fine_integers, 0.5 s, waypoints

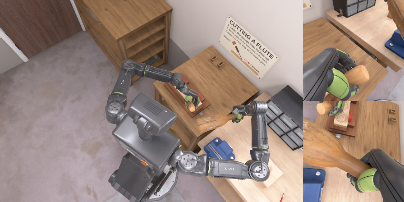R 433 -322 1076, -35 -23 -91, 60 69 -41, 0, tips 14 49 120, 22 50 125, 5 37 118, -13 47 122, -27 48 108. L 408 -63 983, -47 -34 -82, -72 68 12, 32, tips 6 -22 123, 22 -68 125, 5 -70 125, -12 -69 122, -28 -67 109. Base. Camera -173 -203 2278, 33 26 -91, 59 -81 -2
43348,-32189,107599,-10342,-26528,5088,0,1450,4918,11978,2158,4952,12507,514,3674,11828,-1286,4656,12173,-2714,4758,10829,40829,-6334,98256,10418,-23076,1669,3173,558,-2236,12319,2229,-6840,12480,469,-6980,12549,-1233,-6891,12172,-2752,-6724,10916,0,0,0

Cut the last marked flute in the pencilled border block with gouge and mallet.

41906,-31774,107887,-10390,-25643,4319,0,2785,8376,9598,1747,1483,10215,575,3514,11655,-1288,4657,12175,-2697,4828,10868,40696,-6547,98294,10416,-23086,1666,1707,1325,-5842,11110,2039,-4980,11860,437,-5872,12140,-1208,-6183,11990,-2761,-6790,10913,6,6,4
